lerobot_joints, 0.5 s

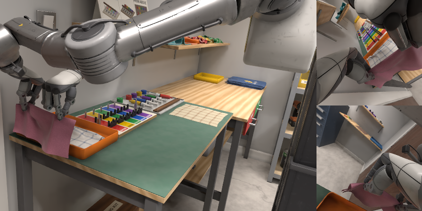R joints 85 -9 -122 42 14 19 84, 582 353 139, 7 20 -98, 0 98 21, 0, tips 15 26 133, 21 36 128, 7 48 67, -11 47 60. L joints 44 43 -30 67 89 -74 -82, 727 329 136, 22 0 -98, 0 100 0, 0, tips 16 -38 135, 18 -54 135, 7 -48 68, -11 -47 60. Torso joints 857. Base. Camera 12 886 434, 40 -87 -29, -89 -45 11
{"right_j1.pos": 85.5, "right_j2.pos": -9.0, "right_j3.pos": -122.0, "right_j4.pos": 42.3, "right_j5.pos": 13.6, "right_j6.pos": 19.3, "right_j7.pos": 84.3, "right_grip.pos": 0, "right_thumb_x.pos": 14.6, "right_thumb_y.pos": 25.9, "right_thumb_z.pos": 133.2, "right_index_x.pos": 21.4, "right_index_y.pos": 36.4, "right_index_z.pos": 127.7, "right_middle_x.pos": 6.9, "right_middle_y.pos": 48.4, "right_middle_z.pos": 67.4, "right_ring_x.pos": -10.7, "right_ring_y.pos": 46.9, "right_ring_z.pos": 60.1, "left_j1.pos": 44.2, "left_j2.pos": 43.1, "left_j3.pos": -30.3, "left_j4.pos": 67.1, "left_j5.pos": 88.9, "left_j6.pos": -73.6, "left_j7.pos": -81.5, "left_grip.pos": 0, "left_thumb_x.pos": 16.5, "left_thumb_y.pos": -38.4, "left_thumb_z.pos": 135.1, "left_index_x.pos": 18.4, "left_index_y.pos": -53.7, "left_index_z.pos": 135.2, "left_middle_x.pos": 7.2, "left_middle_y.pos": -48.3, "left_middle_z.pos": 68.0, "left_ring_x.pos": -10.7, "left_ring_y.pos": -46.6, "left_ring_z.pos": 60.3, "t1.pos": 856.7, "forward.pos": 0.0, "left.pos": 0.0, "turn_left.pos": 0.0}

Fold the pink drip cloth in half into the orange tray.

{"right_j1.pos": 81.5, "right_j2.pos": -7.3, "right_j3.pos": -121.2, "right_j4.pos": 41.8, "right_j5.pos": 12.5, "right_j6.pos": 19.4, "right_j7.pos": 80.5, "right_grip.pos": 0, "right_thumb_x.pos": 16.5, "right_thumb_y.pos": 49.2, "right_thumb_z.pos": 126.2, "right_index_x.pos": 23.6, "right_index_y.pos": 26.4, "right_index_z.pos": 121.4, "right_middle_x.pos": 6.9, "right_middle_y.pos": 48.3, "right_middle_z.pos": 67.8, "right_ring_x.pos": -10.7, "right_ring_y.pos": 47.0, "right_ring_z.pos": 60.1, "left_j1.pos": 44.7, "left_j2.pos": 39.3, "left_j3.pos": -31.7, "left_j4.pos": 63.4, "left_j5.pos": 86.9, "left_j6.pos": -71.2, "left_j7.pos": -82.7, "left_grip.pos": 0, "left_thumb_x.pos": 20.5, "left_thumb_y.pos": -69.4, "left_thumb_z.pos": 122.1, "left_index_x.pos": 24.6, "left_index_y.pos": -23.5, "left_index_z.pos": 119.1, "left_middle_x.pos": 7.1, "left_middle_y.pos": -48.3, "left_middle_z.pos": 67.9, "left_ring_x.pos": -10.7, "left_ring_y.pos": -46.7, "left_ring_z.pos": 60.3, "t1.pos": 856.7, "forward.pos": 0.0, "left.pos": 0.0, "turn_left.pos": 0.0}
